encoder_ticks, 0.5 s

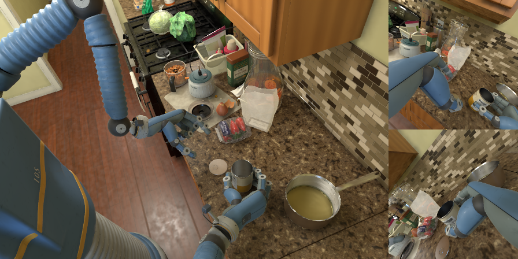R joints 79 38 50 89 -62 38 52, 773 -103 987, 27 91 -30, 96 -28 0, 72, tips 27 24 198, 37 121 200, 7 122 199, -22 120 193. L joints 113 8 27 126 14 73 37, 665 67 1068, 52 -58 -62, -74 -67 0, 66, tips 26 -12 198, 27 -138 200, 11 -70 120, -18 -64 106. Torso joints 449. Camera 525 -594 1914, 13 65 -75, 93 -34 -13
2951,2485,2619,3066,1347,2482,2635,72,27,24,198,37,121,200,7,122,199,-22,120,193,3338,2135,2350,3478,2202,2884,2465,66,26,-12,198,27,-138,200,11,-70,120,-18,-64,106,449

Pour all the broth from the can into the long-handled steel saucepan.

2950,2482,2616,3064,1358,2482,2626,57,28,56,193,37,101,197,7,114,198,-22,117,193,3337,2135,2350,3476,2202,2883,2465,66,26,-12,198,27,-138,200,11,-70,120,-19,-65,106,449
